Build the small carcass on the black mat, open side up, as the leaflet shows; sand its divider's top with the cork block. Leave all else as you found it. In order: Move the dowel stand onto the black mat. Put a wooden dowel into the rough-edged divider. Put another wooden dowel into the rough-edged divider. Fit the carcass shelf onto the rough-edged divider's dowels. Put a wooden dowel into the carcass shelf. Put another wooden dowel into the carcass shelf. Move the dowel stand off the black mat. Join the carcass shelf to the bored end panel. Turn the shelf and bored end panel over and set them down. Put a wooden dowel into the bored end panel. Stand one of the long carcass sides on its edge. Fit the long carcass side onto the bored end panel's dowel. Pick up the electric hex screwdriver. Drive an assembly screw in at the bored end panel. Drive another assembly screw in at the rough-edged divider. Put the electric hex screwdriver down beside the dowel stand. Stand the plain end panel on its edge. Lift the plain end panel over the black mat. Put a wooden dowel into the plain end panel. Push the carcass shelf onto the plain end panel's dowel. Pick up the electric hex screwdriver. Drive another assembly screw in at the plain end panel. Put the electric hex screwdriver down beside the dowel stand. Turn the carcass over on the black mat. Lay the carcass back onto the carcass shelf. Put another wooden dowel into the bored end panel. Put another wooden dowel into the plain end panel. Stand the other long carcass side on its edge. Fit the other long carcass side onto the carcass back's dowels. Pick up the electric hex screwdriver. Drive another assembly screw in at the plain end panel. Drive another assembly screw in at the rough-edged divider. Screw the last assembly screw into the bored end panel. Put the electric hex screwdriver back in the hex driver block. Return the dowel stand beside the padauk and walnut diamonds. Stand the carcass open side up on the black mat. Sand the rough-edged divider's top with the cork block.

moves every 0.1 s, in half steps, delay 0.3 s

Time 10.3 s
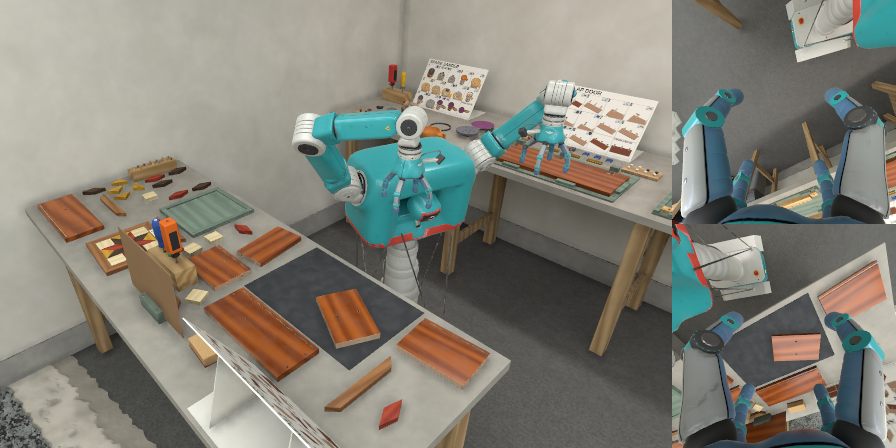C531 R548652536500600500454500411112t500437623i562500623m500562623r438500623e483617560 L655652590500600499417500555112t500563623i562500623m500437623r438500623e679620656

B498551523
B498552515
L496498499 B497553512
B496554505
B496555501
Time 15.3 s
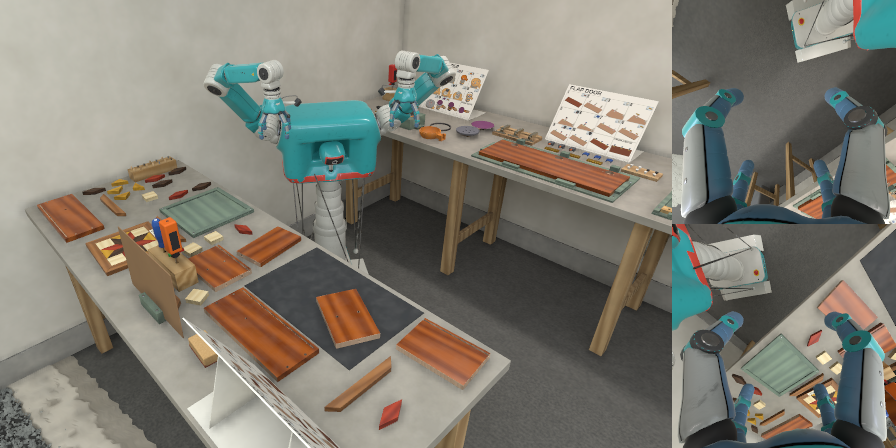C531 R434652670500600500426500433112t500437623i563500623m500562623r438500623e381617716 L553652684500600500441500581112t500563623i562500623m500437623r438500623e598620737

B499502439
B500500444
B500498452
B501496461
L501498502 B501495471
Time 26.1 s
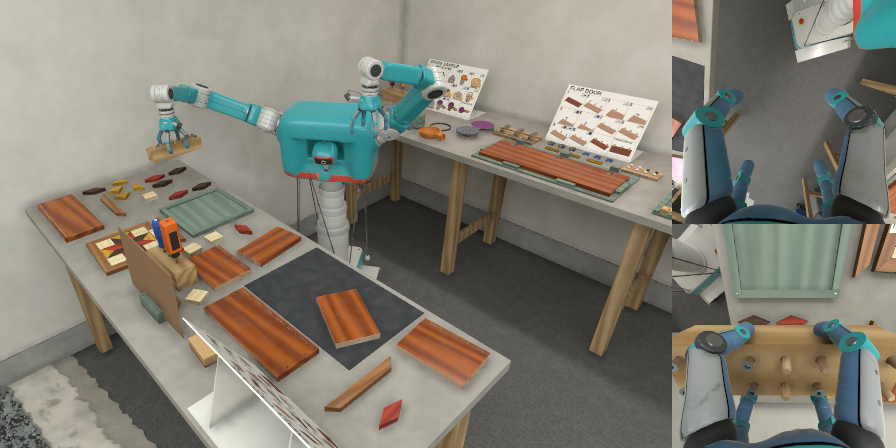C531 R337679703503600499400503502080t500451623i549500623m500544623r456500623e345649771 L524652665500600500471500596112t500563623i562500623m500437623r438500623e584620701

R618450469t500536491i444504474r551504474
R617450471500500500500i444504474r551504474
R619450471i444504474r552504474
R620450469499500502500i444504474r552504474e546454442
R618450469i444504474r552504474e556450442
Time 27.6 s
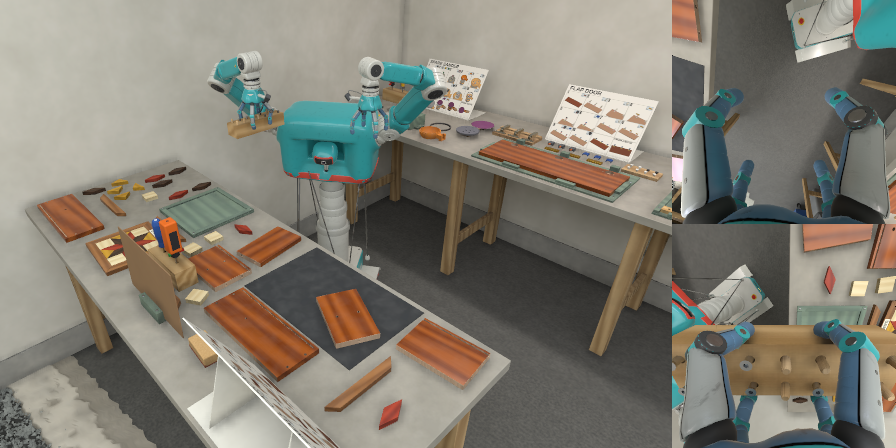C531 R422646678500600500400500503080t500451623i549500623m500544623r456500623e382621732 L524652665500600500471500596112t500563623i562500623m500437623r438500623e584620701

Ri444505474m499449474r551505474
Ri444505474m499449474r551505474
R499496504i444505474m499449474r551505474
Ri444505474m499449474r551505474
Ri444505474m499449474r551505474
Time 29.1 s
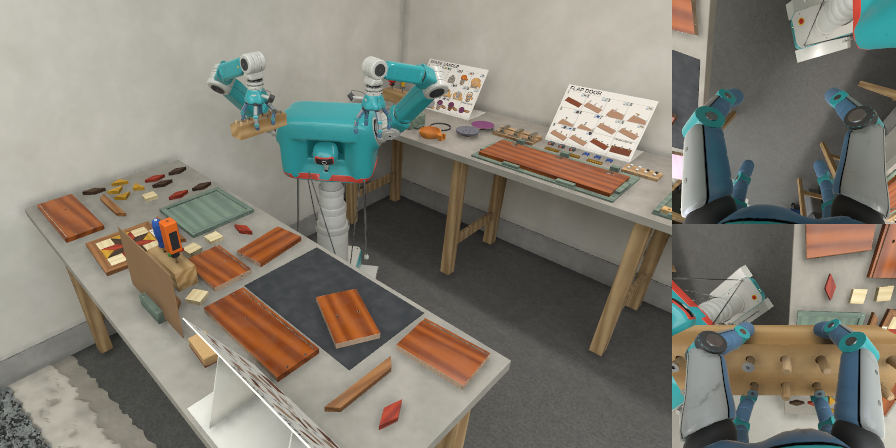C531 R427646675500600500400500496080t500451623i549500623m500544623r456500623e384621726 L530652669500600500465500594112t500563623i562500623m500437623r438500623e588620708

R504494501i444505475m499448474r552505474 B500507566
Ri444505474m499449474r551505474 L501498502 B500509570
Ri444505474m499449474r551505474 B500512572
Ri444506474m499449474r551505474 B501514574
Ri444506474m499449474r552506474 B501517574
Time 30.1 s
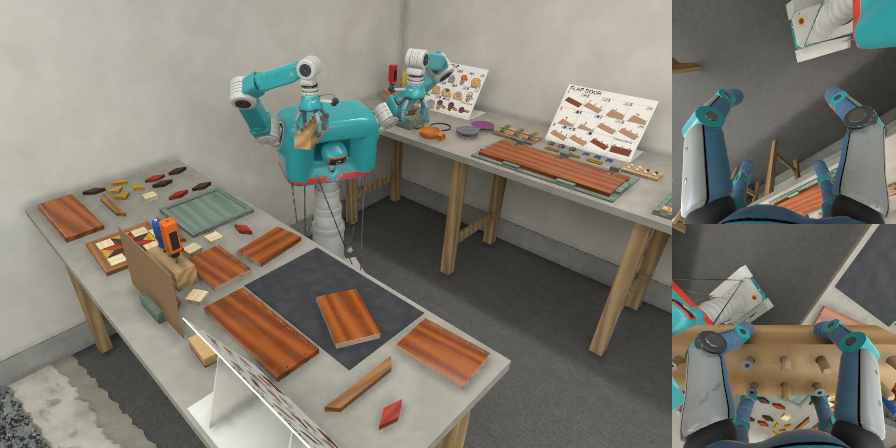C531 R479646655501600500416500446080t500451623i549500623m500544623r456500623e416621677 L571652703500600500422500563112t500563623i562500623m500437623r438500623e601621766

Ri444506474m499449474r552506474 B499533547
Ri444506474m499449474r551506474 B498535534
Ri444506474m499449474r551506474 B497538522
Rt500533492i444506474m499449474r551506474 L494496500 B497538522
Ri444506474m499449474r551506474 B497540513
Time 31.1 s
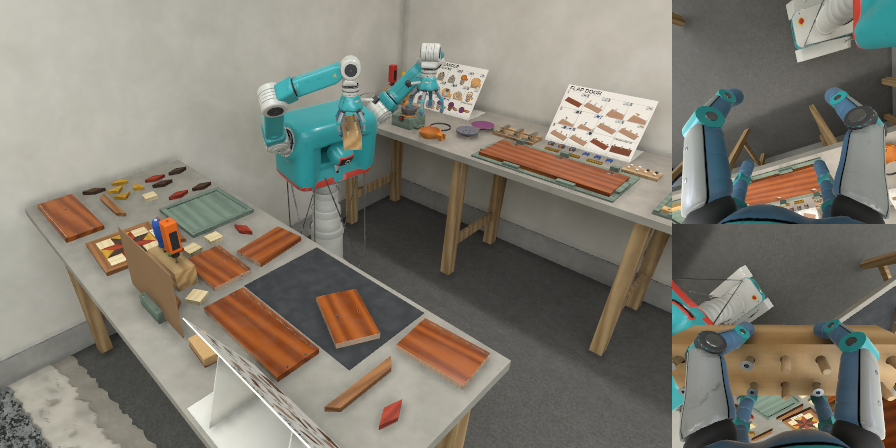C531 R508646654501600500433501426080t500450623i549500623m500544623r456500623e441621658 L584652724500600500408500540112t500563623i562500623m500437623r438500623e596621793

R497496497i444506475m499449474r552506473 L497498495 B517539433
Ri444506474m499449474r552506473 B521537424
R498494501t500533493i444506475m499448474r552506473 B525534418
Ri444507474m499448473r552506473 L501498498 B530531410
Ri444507475m499448474r552506473 L499498498 B533528402
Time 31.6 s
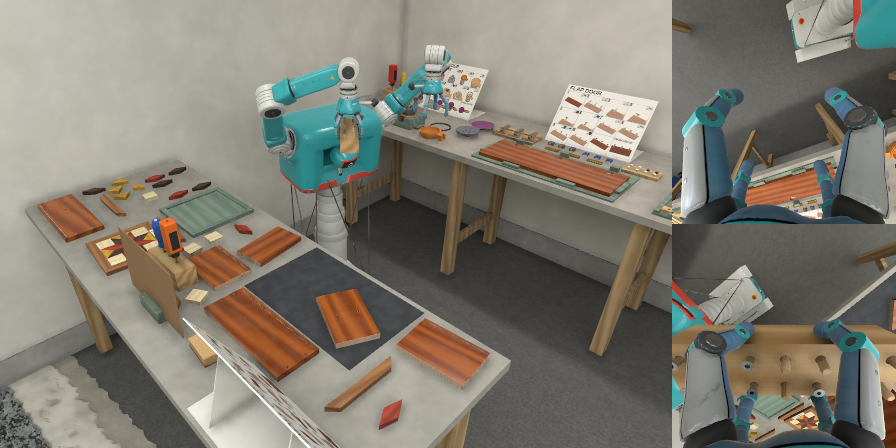C531 R503646644501600500426500432080t500450623i549500623m500544623r456500623e437621655 L586651706500600500413500549112t500563623i562500623m500437623r438500623e605620773

R499496498500502500500i444507474m499449474r552506473 B535525398
Ri444507474m499449474r552506473 B538520396
Ri444507474m499449474r552507473 L498498499 B540516395
R498496499i444507474m499449474r552507473 B541513391
Ri444507475m499449474r552507473 L498496501500502500500 B543509391
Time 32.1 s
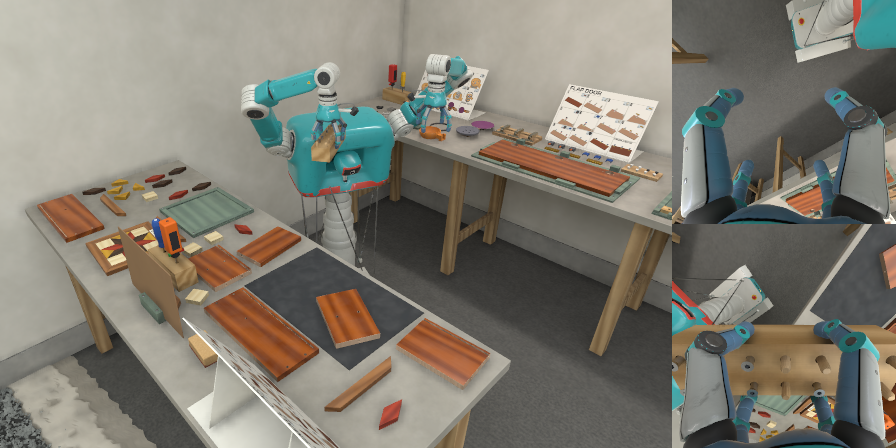C531 R485646627500600500411500454080t500450623i549500623m500544623r456500623e424621654 L581652666500600499428500569112t500563623i562500623m500437623r438500623e616620726

Ri444507474m499449474r552507473 L499496504 B544505393
R500496500i444507474m499449474r552507473 B543501394
Ri444507474m499449474r552507473 L498498499 B542497397
R497494503i444507474m499449474r552507473 B541494409
Rt500532493i444507474m499449474r552507473 B540490427
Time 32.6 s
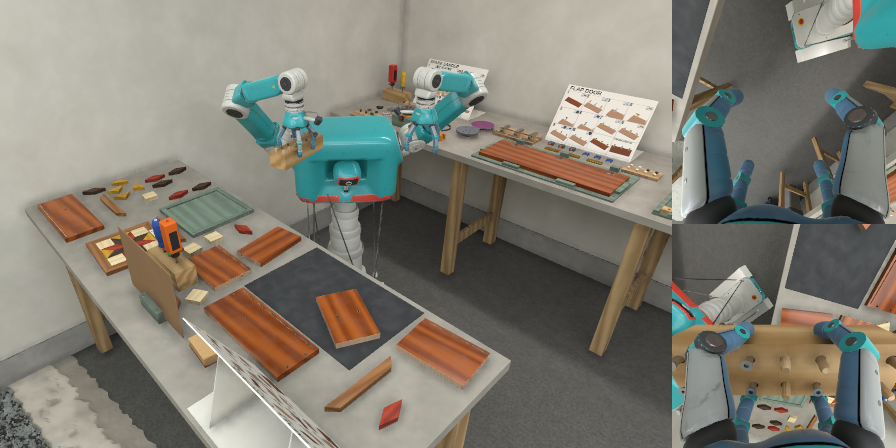C531 R457646613500600500401500484080t500450623i549500623m500544623r456500623e407621658 L561652620500600500454500589112t500563623i562500623m500437623r438500623e612621666

Ri444507474m499449474r552507473 B538488443
R500494500i444507474m499449474r552507473 L499498502500498500500 B534486461
R502494501500498500500i444507474m499449474r552507473 B530484475
Ri444507474m499449473r552507472 L505498503 B525483482
R501494502i444507474m499449474r552507473 B520481489
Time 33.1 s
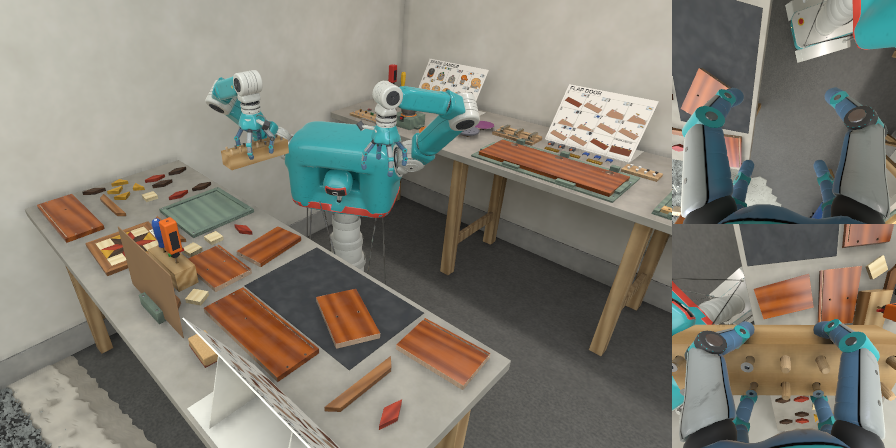C531 R426646611500600500401500516080t500450623i549500623m500544623r456500623e394621670 L526652585500600500483500599112t500563623i562500623m500437623r438500623e591620613

Ri444507474m499449473r552507472 B514480498
Ri445507474m499449474r552507473 B508479507
R507492506i445507474m499449474r552507473 B502478515
Ri445507475m499449474r552507473 L505496505
Ri445508475m499449474r552507473
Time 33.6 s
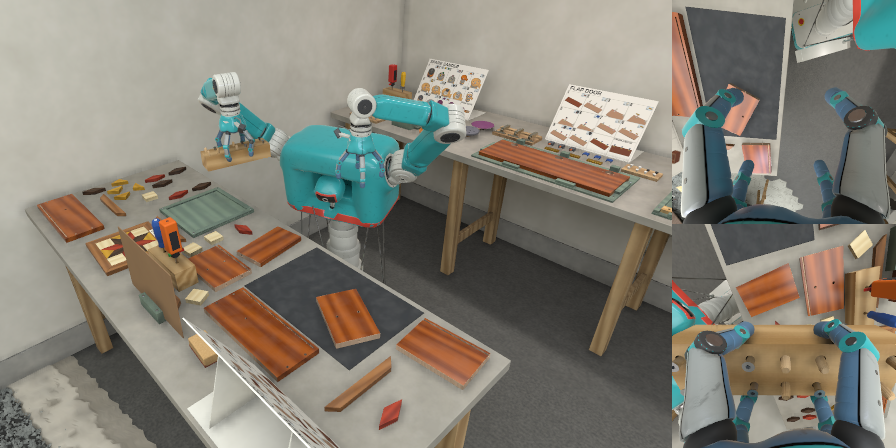C531 R415647609500600500403500525080t500450623i549500623m500544623r456500623e389621670 L512652573500600500493500600112t500563623i562500623m500437623r438500623e579621594

Ri445508475m499449474r552507473
Ri445508475m499449474r552507473
Ri445508475m499449474r552507473
Ri445508475m499449474r552507473
Ri445508475m499449474r552508473
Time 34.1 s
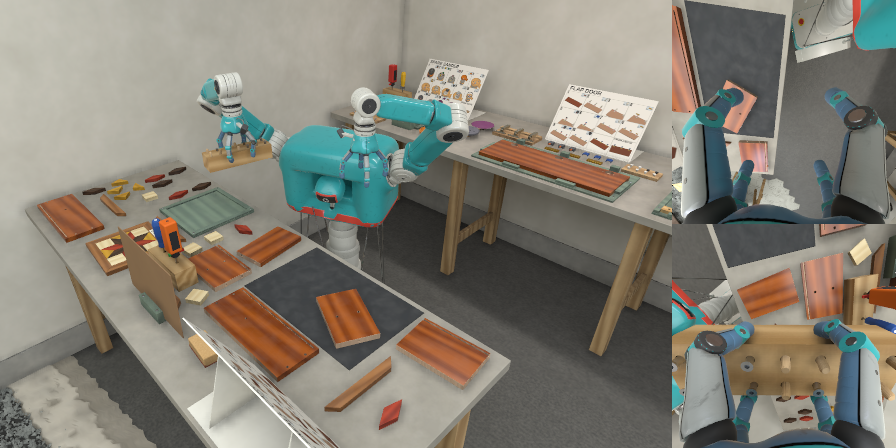C531 R417646607500600500403500522080t500450623i549500623m500544623r456500623e389621667 L515652573500600500491500600112t500563623i562500623m500437623r438500623e581621596

Ri445508475m499449474r552508473
Ri445508475m499449474r552508473
R504496501t500531494i445508475m499449474r552508473 Lt500496500i496500500m500503500r504500500 B500500500
R515512489500498500500i445508475m499449474r552508473 Lt500488500i488500500m500511500r512500500
R530536471500496500500i445508475m499449474r552508473 Lt500488500i488500500m500511500r512500500
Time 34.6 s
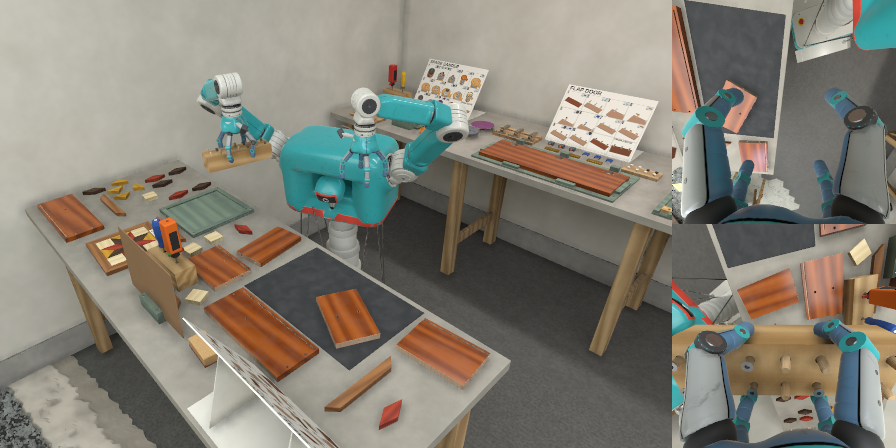C531 R417646606500600500403500522080t500450623i549500623m500544623r456500623e389621667 L515652573500600500491500600112t500563623i562500623m500437623r438500623e581621596

R546554465500494500500i445508475m499449474r552508473 L501496504i488500500m500511500r512500500
R557568455500494500500i445508474m499449473r552508472 Lt500495500i488500500m500511500r512500500
R560576445500492500500i445508475m499449474r552508473 L498498499t500497500i488500500m500512500r512500500
R560576443500492500500i445508475m499449474r552508473 Lt500495500i488500500m500512500r512500500
R563574448498492499500i445508475m499449474r552508473e539526444 Lt500493500i488500500m500512500r512500500
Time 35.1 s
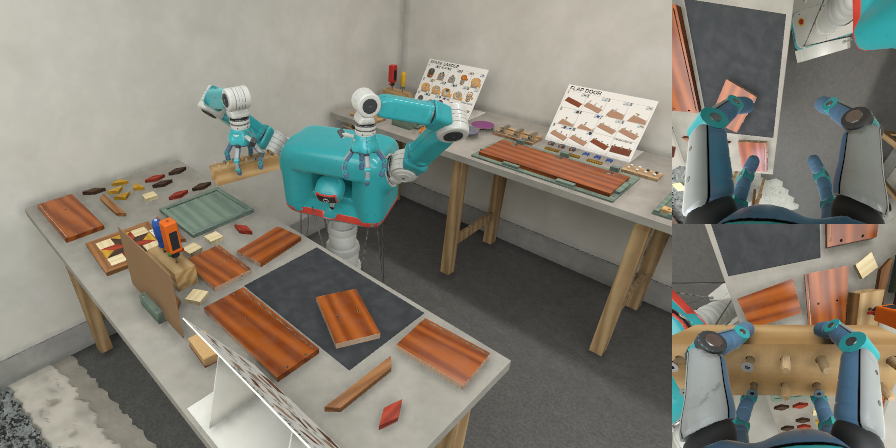C531 R427659597500600500402500518080t500450623i549500623m500544623r456500623e392624658 L515652573500600500490500600086t500550623i547500623m500451623r453500623e581620596

R565574449498492499500i445508474m499449473r552508472e546528444 L504496507t500492500i488500500m500512500r512500500
R564574444498490499500i445508474m499448473r552508472e549536440 Lt500489500i488500500m500512500r512500500
R563576442498490499500i445508475m499449474r552508473e553544437 L502498501t500488500i488500500m500513500r512500500
R560576443500492500500i445508475m499449474r552508473e558548443 L502498501t500488500i488500500m500513500r512500500
R561574448500492500500i445508475m499449474r552508473e564552446 Lt500487500i495500500m500506500r505500500
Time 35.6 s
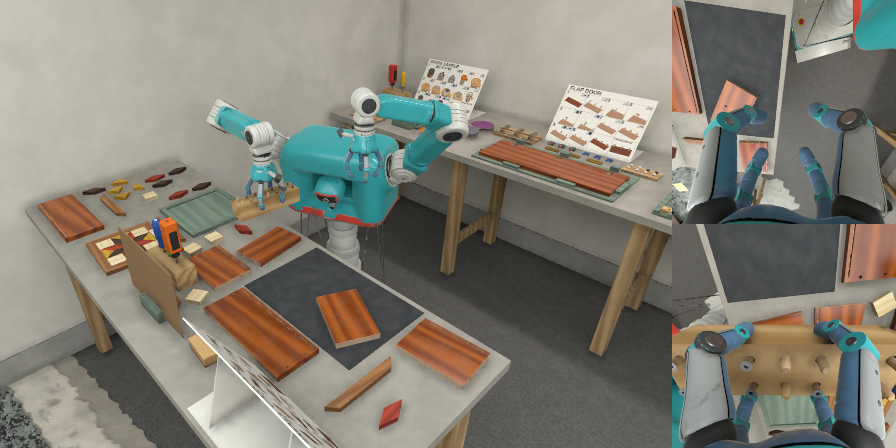C531 R444681582500600500401500510080t500450623i549500623m500544623r456500623e403633642 L515652573500600500491500600058t500540624i530500623m500468624r470500623e581620596

R553576454498492499500i445508474m499449473r552508472e555554454 Lt500487500i495500500m500506500r505500500
R543580462498494499500i445509474m499449473r552508472e544554464 Lt500495498i493500497m500508497r507500497
R524578477i445509474m499449473r552508472e523548475 Lt500486493i476500488m500525488r524500488
R512572493i445509475m499449474r552508473e506536485 Lt500496498i496500498m500505498r504500498
R502560501i445509474m499449474r552508472 Lt500488495i488500493m500513493r512500493
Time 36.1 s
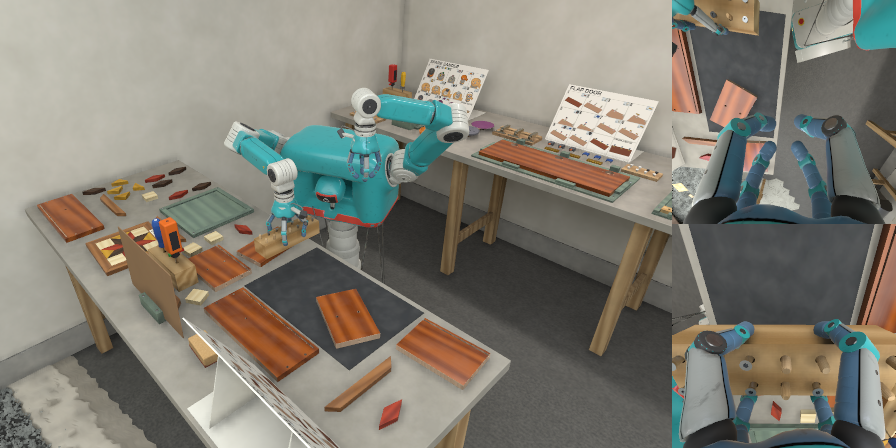C531 R459705568500600500400500503080t500450623i549500623m500544623r456500623e419648628 L515652573500600500491500600027t500522623i519500623m500481623r481500623e581621596

R499544502i445509474m499449474r552508472 Lt500505504i511500506m500490505r489500506
R499538502t500530494i445509474m499449473r552508472 Lt500502502i502500502m500498502r498500502
R499538502i445509474m499449474r552509473 Lt500506504i510500505m500490504r490500505
R501536502i445509474m499449474r552509472 Lm500494502
R501530502i445509474m499449474r552509472 Lt500501501
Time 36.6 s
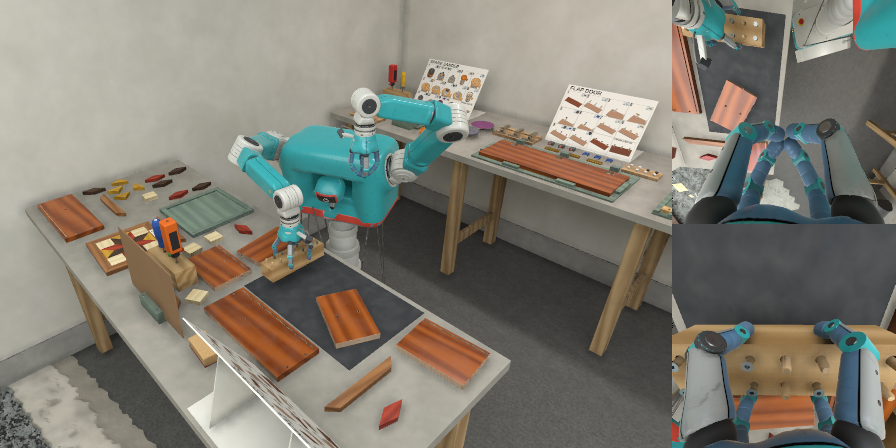C531 R460722566500600500400500503080t500450623i549500623m500544623r456500623e419656625 L515652573500600500491500600015t500516622i512500621m500488621r488500621e581621596

R501520502i445509474m499449473r552509472
R501512504i445509474m499449473r552509472
R501506502i445509474m499449474r552509472
R501504502i445509474m499449474r552509473
Ri445509474m499449474r551509474
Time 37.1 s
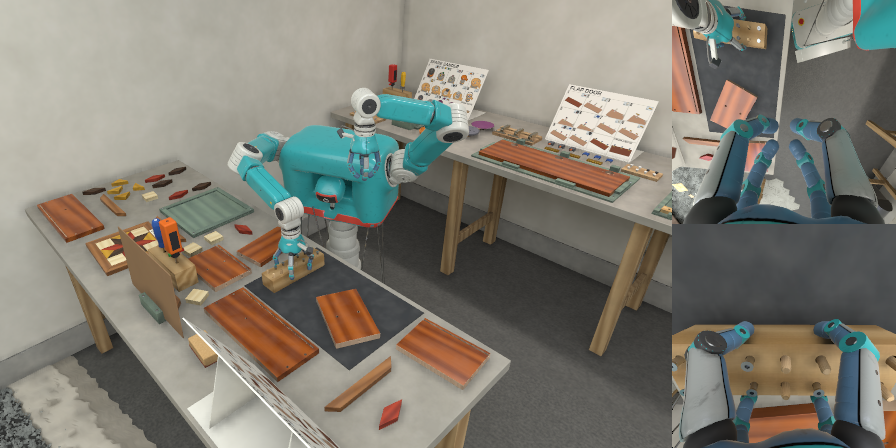C531 R460730566500600500400500503080t500450623i549500623m500544623r456500623e418661624 L515652573500600500491500600022t500518623i518500623m500482623r482500623e581621596

Ri445509474m499449474r551509474
Ri445509474m499449474r551509473
Ri445509474m499449474r552509473
Ri445509474m499449474r552509473
R501500502i445509474m499449474r551509473
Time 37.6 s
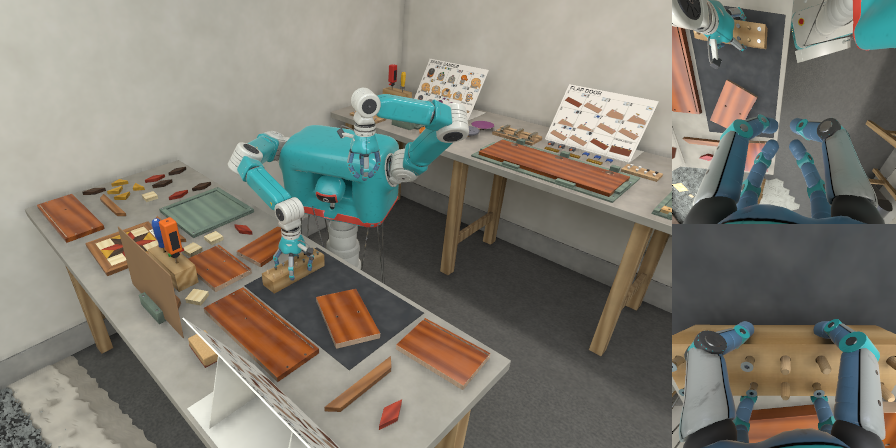C531 R460730566500600500400500503080t500450623i549500623m500544623r456500623e419661624 L515652573500600500491500600022t500518623i518500623m500482623r482500623e581621596

R501498502t500524497i450506481m499457482r546506480
Rt500509500i480503498m500482497r518503497
R501498502t500499500i501500500m500501500r499500500
Rt500498500i502500500m500502500r498500500
Rt500497500i502500500m500502500r498500500
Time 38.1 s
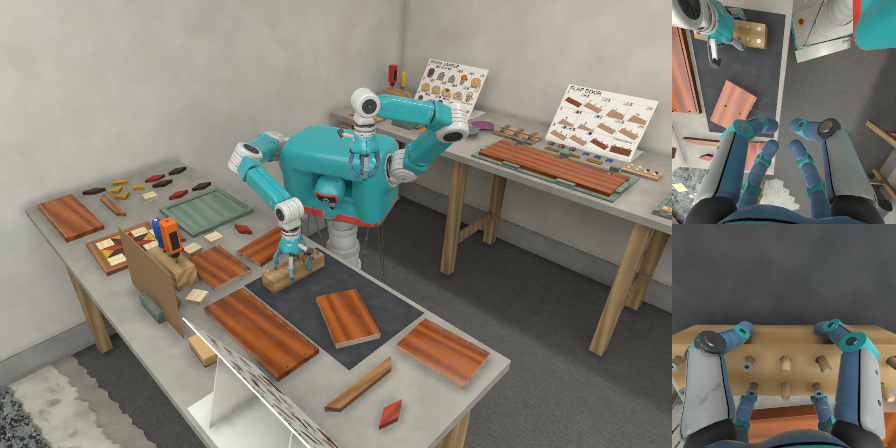C531 R460730566500600500400500503081t500450623i550500623m500544623r456500623e419661624 L515652573500600500491500600022t500518623i518500623m500482623r482500623e581621596

Rt500497500i503500500m500503500r497500500
Rt500495500i505500500m500509500r491500500
Rm500509500r491500500
Rt500499500i502500500m500506500r494500500
Rt500502500i498500500m500501500r499500500
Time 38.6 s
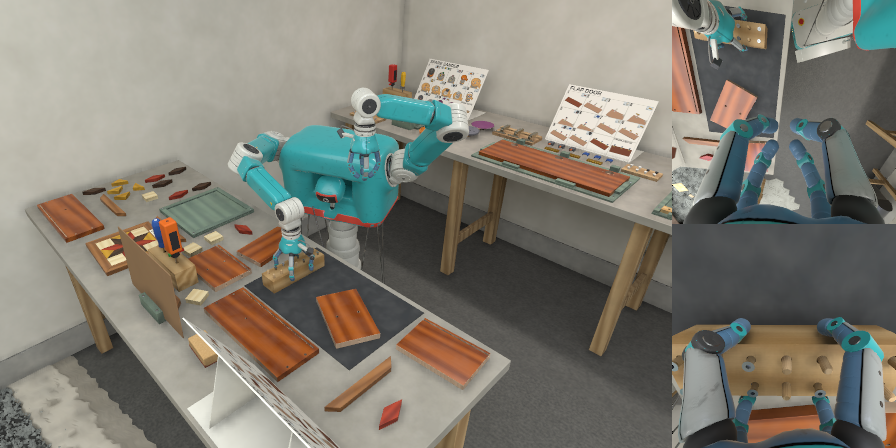C531 R460730567500600500400500503092t500445623i555500623m500550623r450500623e419661624 L515652573500600500491500600022t500518623i518500623m500482623r482500623e581621596

hold
Rt500502500
hold
hold
R500466500 L483524502500502500500
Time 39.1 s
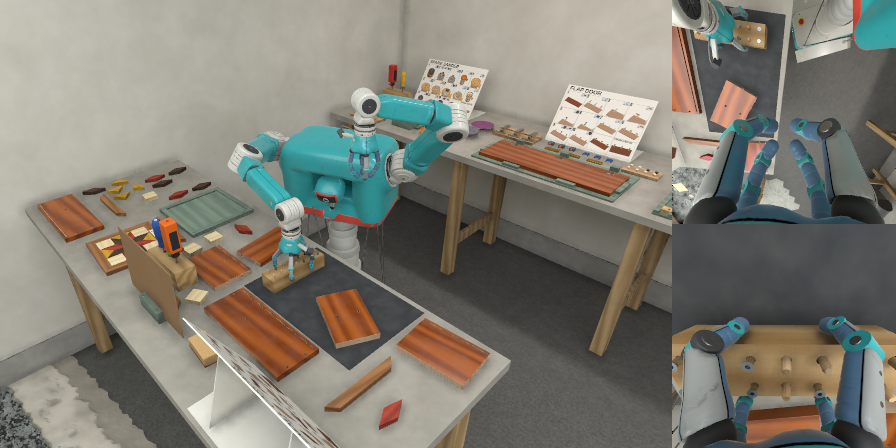C531 R460730567501600500400501503097t500445623i555500623m500555623r445500623e418661624 L515652573500600500491500600022t500518623i518500623m500482623r482500623e581621596

R499430502e504462509 L462554503
R494404507e498448516 L443580504500504500500
R488388515503502497500e488444522 L433596503500506500500
R474386530510506492500 L429602502500506500500
R462392542513508489500 L427604502500506500500e438516469
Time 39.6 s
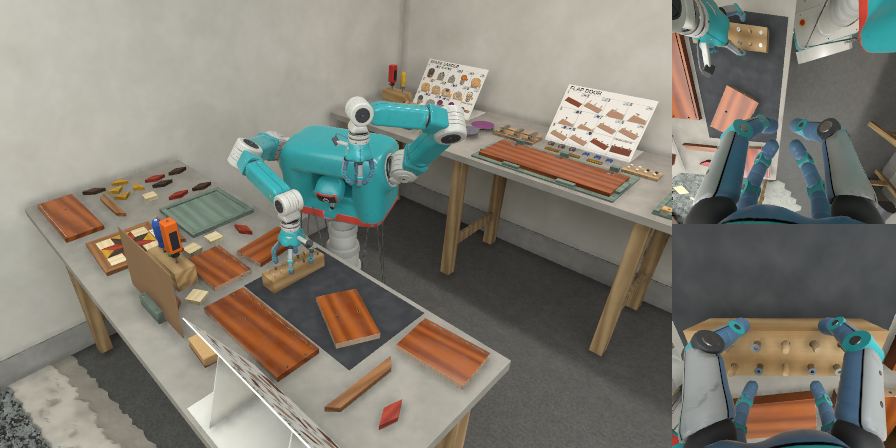C531 R460718567500600500400500503096t500445623i555500623m500555623r445500623e418654626 L508663573500600500492500600022t500518623i518500623m500482623r482500623e577622593

R456398549514508487500 L427602504499506502500e431518470
R453398552516510488500 L429602504499506502500e428524469
R453400552516510488500 L429600502499506502500e423530470
R449406555516506488500 L432598501500506500500e420536473
R443412562513490491500 L441584503500506500500e431536480
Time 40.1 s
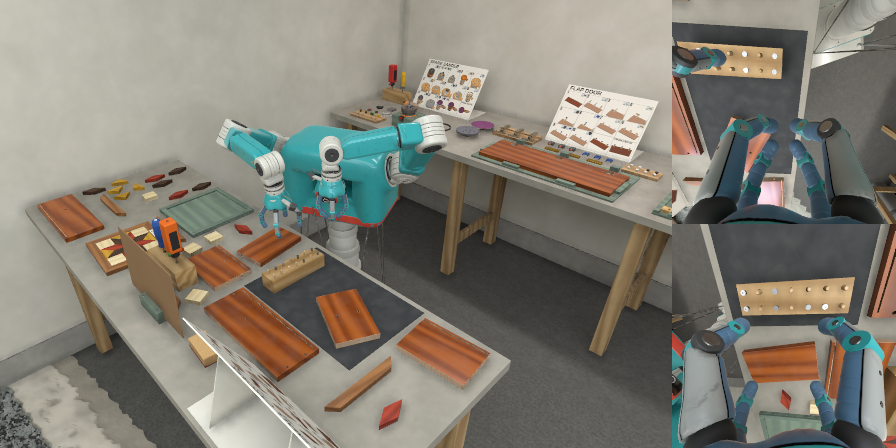C531 R450689578511599510401510511096t500445623i555500623m500555623r445500623e407641635 L488692574500600500499500600022t500518623i518500623m500482623r482500623e559627584

R437420566507474496500 L456564503
R434428572502464499500 L477532502
R431438575500460500500 L493506502
R427442576500456500500e455480554
R427440574501456502500e472462567
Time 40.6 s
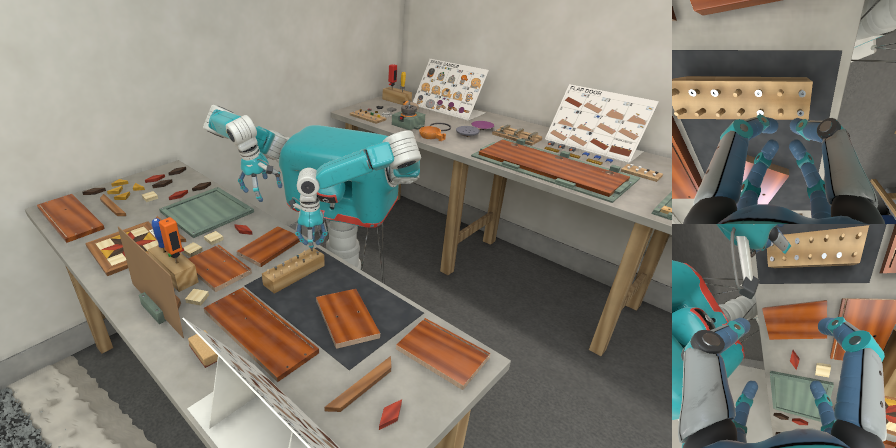C531 R433666596515597521401516498096t500445623i555500623m500555623r445500623e394633647 L474713574501600501502499600022t500518623i518500623m500482623r482500623e543635579

R427440574501458502500e494436585 L502498501
R428442576500456500500e511426600
R431454573496454499500e506444597
R433468565490452499500e488470588 L501496502
R443494551480448499500e462500583
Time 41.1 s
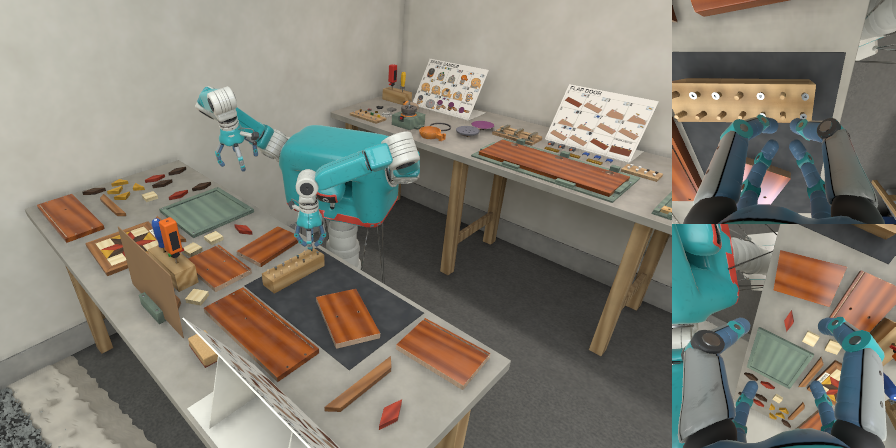C531 R412651616505597525410515458096t500445623i555500623m500555623r445500623e389620669 L474713574500600500502500600022t500518623i518500623m500482623r482500623e543635579

R456516540470446496500e444524579
R468522529470452494500e447532569
R478516521478464496500
R489508512488480499500
hold
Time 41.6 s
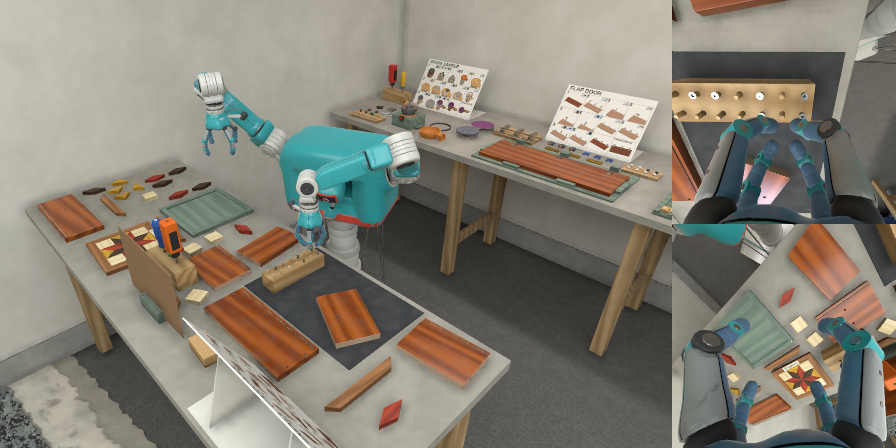C531 R398651629499600505440504420096t500445623i555500623m500555623r445500623e378621691 L474713575500600500502500600022t500518623i518500623m500482623r482500623e543635579

hold
hold
L498526499
L496552499
L498552499
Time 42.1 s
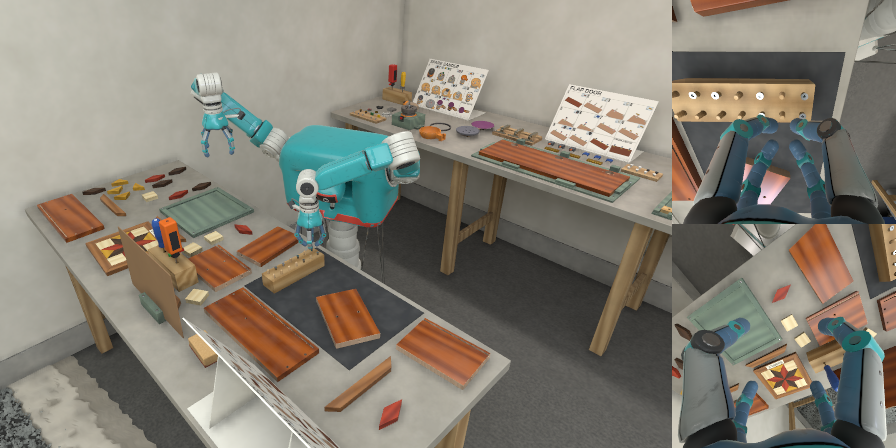C531 R396652630500600500448499415096t500445623i555500623m500555623r445500623e376623695 L474713574500600500502500600022t500518623i518500623m500482623r482500623e543635579

L500536500
L501518502
hold
L500498500
Lt500496500i496500500m500503500r504500500
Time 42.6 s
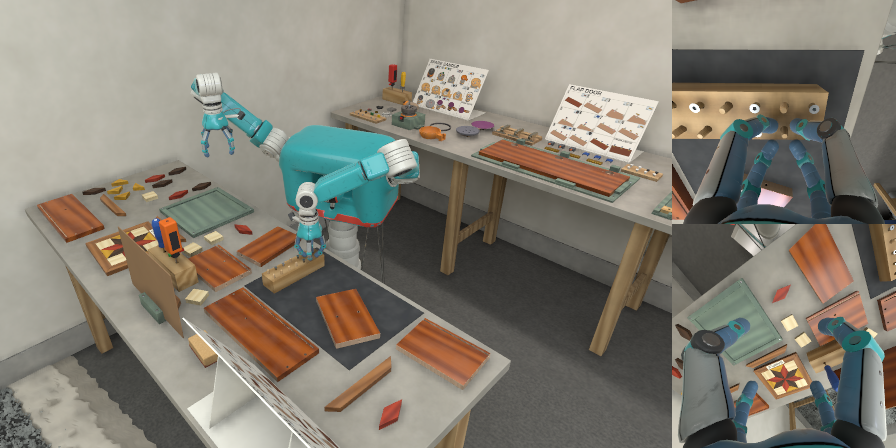C531 R396652630500600500447500415096t500445623i555500623m500555623r445500623e376623695 L473724574500600500502500600022t500518623i518500623m500482623r482500623e540640576

Lt500495500i495500500m500504500r505500500
Lt500495500m500504500
Lt500495500i495500500m500505500r505500500
Lt500495500i495500500m500505500r505500500
Lt500495500i495500500m500505500r505500500
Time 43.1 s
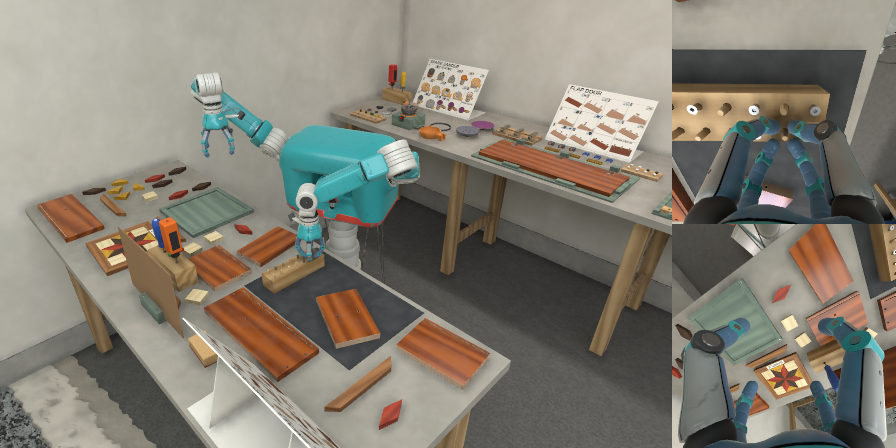C531 R396652630500600500447500415096t500445623i555500623m500555623r445500623e376623695 L473724574500600500502500600015t500514623i514500623m500485623r486500623e540640576

Lt500495500i495500500m500505500r505500500
Lt500495500i494500500m500505500r505500500
Lt500495497i493500496m500507496r507500496
Lt500486490i479500485m500521485r521500485
Lt500478482i469500472m500532473r531500473
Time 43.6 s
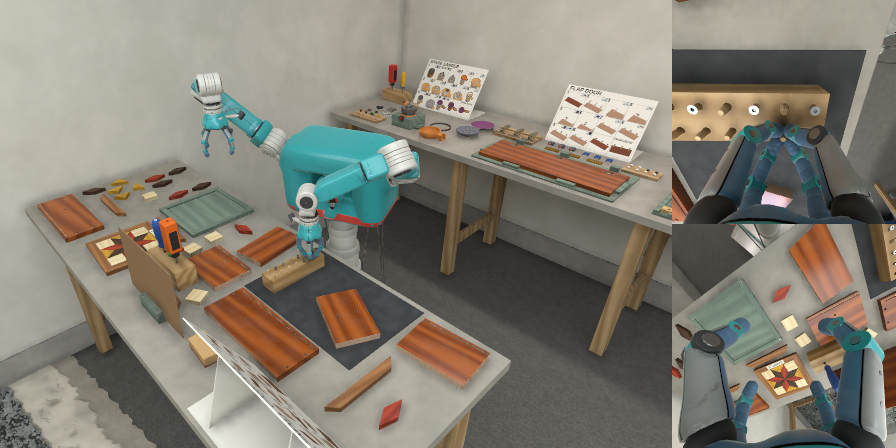C531 R396652630500600500447500415096t500445623i555500623m500555623r445500623e376623695 L473724574500600500502500600005t500508624i509500624m500490624r491500624e540640576

Lt500476481i467500470m500534470r533500470
hold
Lt500478483
hold
hold
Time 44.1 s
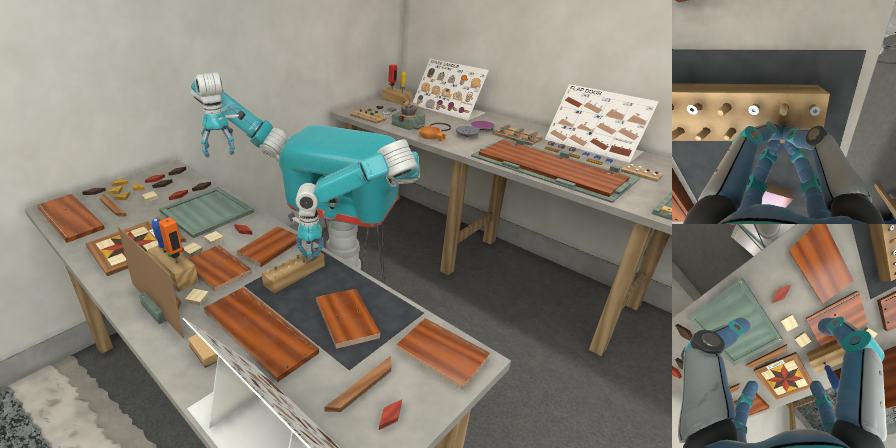C531 R396652630500600500447500415096t500445623i555500623m500555623r445500623e376623695 L473724574500600500502500600001t500506622i507500622m500491623r493500622e540640576

hold
hold
hold
hold
hold
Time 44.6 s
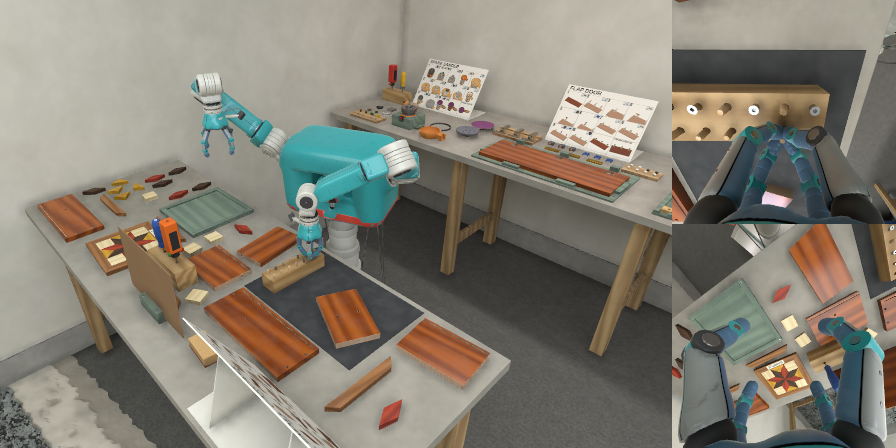C531 R396652630500600500447500415096t500445623i555500623m500555623r445500623e376623695 L473724574500600500502500600001t500506622i507500622m500491623r493500622e540640576

hold
hold
hold
L502486501
L502474501
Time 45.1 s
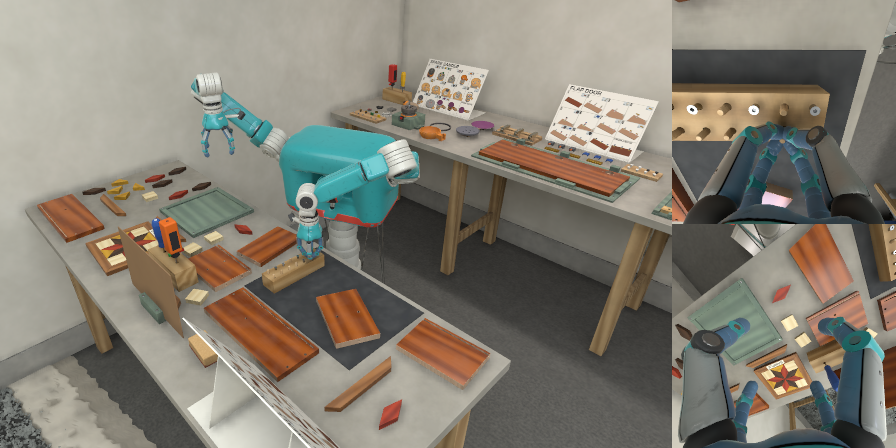C531 R396652630500600500447500415096t500445623i555500623m500555623r445500623e376623695 L473724574500600500502500600001t500506622i507500622m500491623r493500622e540640576

L502452501t500479484i468499472m500534469r532499472e509476513
L508438492
L530458458
L552486420
L563504403500500500500
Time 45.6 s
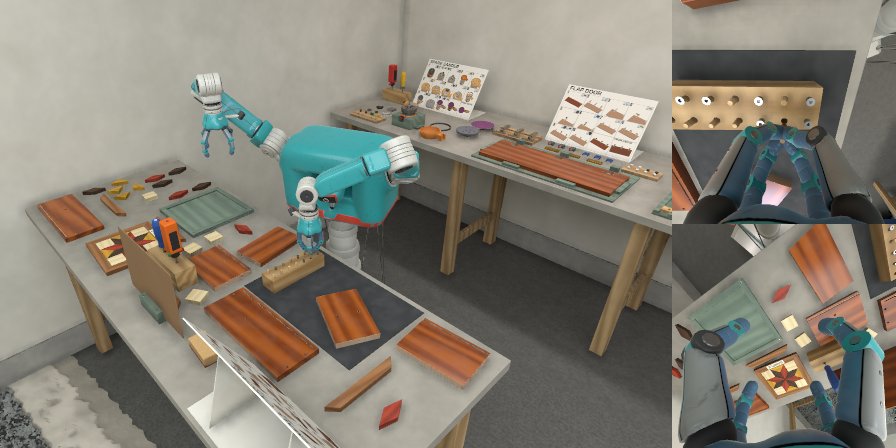C531 R396652630500600500447500415096t500445623i555500623m500555623r445500623e376623695 L474715573500600500502500600001t500506622i507500622m500491623r493500622e542636578

L561506402e546524483
L560504406i468499472r532499472e537522487
L563504403498500499500i468499472r532499472e533526486
L563508403i468499472r532499472e526528486
L560506404i468499472r532499472e518530486
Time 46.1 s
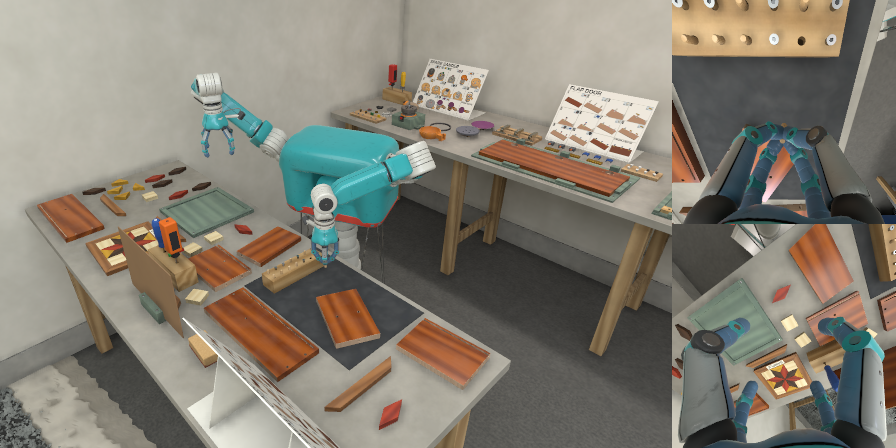C531 R396652630500600500447500415096t500445623i555500623m500555623r445500623e376623695 L489715548500600500502500600001t500506622i507500622m500491623r493500622e555642574

L560504404i468499472r532499472e510532486
L559508408i468498472r532498472e504534486
L545520431i468498471r532498471
L525528459i468498471m500534468r532498471
L511518482i468498471r532498471
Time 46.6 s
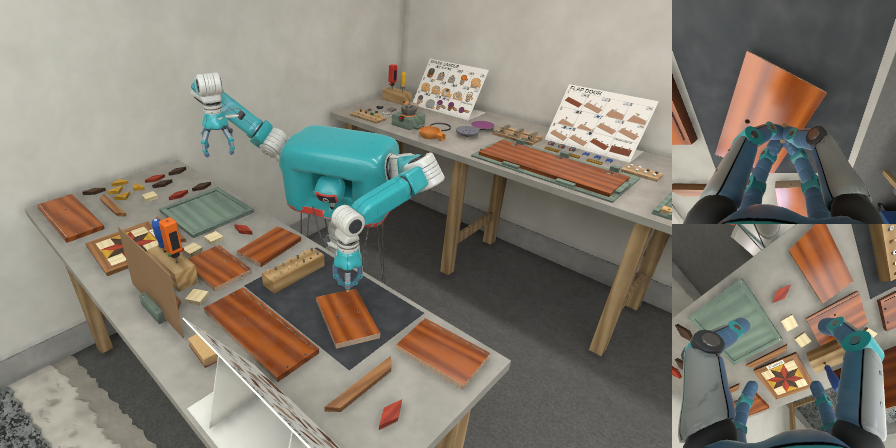C531 R396652630500600500447500415096t500445623i555500623m500555623r445500623e376623695 L506718521500600500502500600001t500506622i507500622m500491623r493500622e560651570

Li468498472m500534469r532498472
Li468498472r532498472
Li468498472r532498472
L501500502i468498472r532498472
L505512505i468498472r532498472
